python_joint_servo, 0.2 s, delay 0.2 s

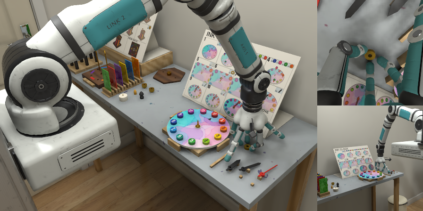R joints 12 61 87 0 31 -88, 623 -116 18, 0 0 -100, 23 97 0, 28, tips 0 -22 147, 108 -35 133, 13 18 147, -13 18 147, -112 -36 130. Torso joints 812. Base. Camera -62 -584 721, 48 68 -55, 79 -61 -7
arm.servo_j([0.203, 1.069, 1.522, -0.004, 0.548, -1.538])
arm.gripper.move(0.028)
arm.move_thumb(0.000, -0.022, 0.147)
arm.move_index(0.108, -0.035, 0.133)
arm.move_middle(0.013, 0.018, 0.147)
arm.move_ring(-0.013, 0.018, 0.147)
arm.move_little(-0.112, -0.036, 0.130)
torso.move(0.812)
base.move(0.000, 0.000, 0.000)

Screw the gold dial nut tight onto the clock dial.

arm.gripper.move(0.013)
arm.move_thumb(0.000, -0.014, 0.147)
arm.move_index(0.112, -0.036, 0.129)
arm.move_middle(0.009, 0.012, 0.147)
arm.move_ring(-0.008, 0.011, 0.147)
arm.move_little(-0.113, -0.037, 0.129)
